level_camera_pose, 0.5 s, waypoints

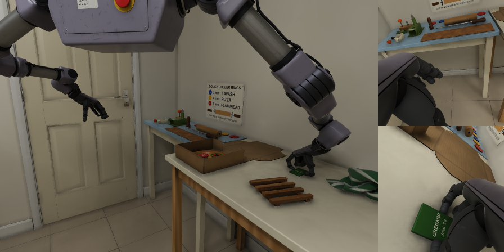R 470 373 808, 0 100 -1, -40 1 92, 26, tips 16 18 108, 23 74 109, 5 44 65, -12 42 58, -27 39 52. L -477 195 1053, 29 94 -19, -54 0 -84, 96, tips 15 12 123, 26 -105 124, 5 -106 125, -16 -106 122, -40 -102 103. Base. Camera 370, 0 22 98, 100 -2 0
R617593452500600499460501592026t500500500i500500500m500500500r500500500l500500500 L381549513529594481446500416096t500500500i500500500m500500500r500500500l500500500 B500500500

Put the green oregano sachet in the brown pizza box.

R617589452500600499460501592011t500503500i500496499r500499501
